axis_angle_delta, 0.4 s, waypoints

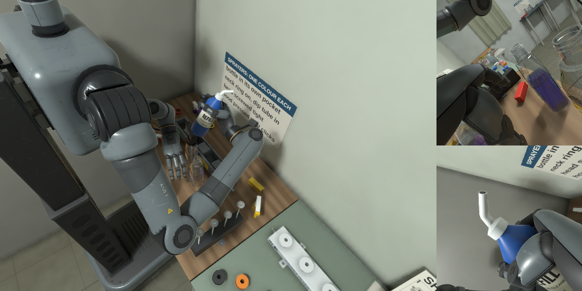R 378 -118 375, -55 75 38, 73 65 -22, 14, tips 17 28 121, 25 65 122, 6 53 122, -14 58 118. L 233 -120 110, -12 -32 -94, 34 88 -34, 96, tips 17 13 122, 29 -106 123, 6 -107 125, -18 -107 121. Base. Camera -44 -591 907, 48 43 -77, 74 -66 9

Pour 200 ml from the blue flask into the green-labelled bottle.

right position: 9.3 0.3 -3.2; rotation: -0.39 -0.76 -0.52 9.6; gripper: 0.0; thumb: 0.1 1.9 -0.5; index: 0.1 -0.6 -0.1; middle: 0.0 -0.5 -0.2; ring: -0.1 -0.2 0.0
left position: 0.0 0.0 0.0; rotation: -0.64 0.69 -0.34 0.1; thumb: 0.0 0.0 0.0; index: 0.0 0.0 0.0; middle: 0.0 0.0 0.0; ring: 0.0 0.0 0.0
base: 0.0 0.0 0.0
